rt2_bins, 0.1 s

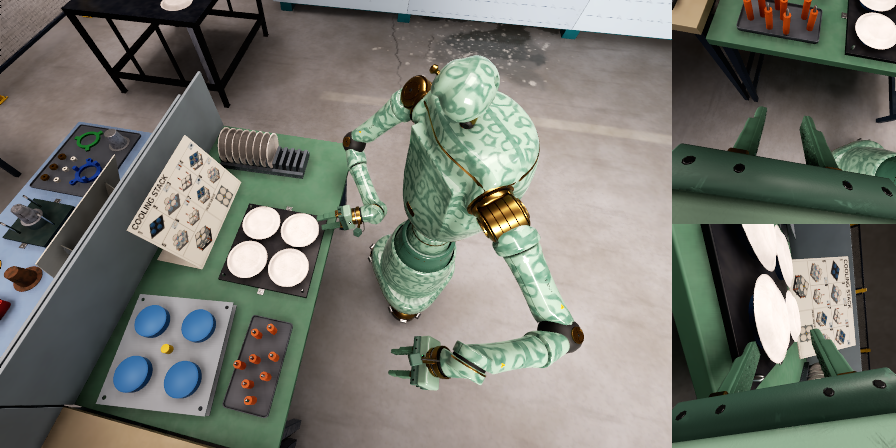R 462 -95 56, 96 -20 -20, 20 -5 98, 63. L 418 462 229, 58 -26 -77, -51 -86 -9, 42. Base. Camera 574 502 1127, -13 -47 -87, -95 30 -2

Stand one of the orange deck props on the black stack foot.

0 128 120 137 134 137 126 109 126 140 114 127 133 138 157 128 128 128
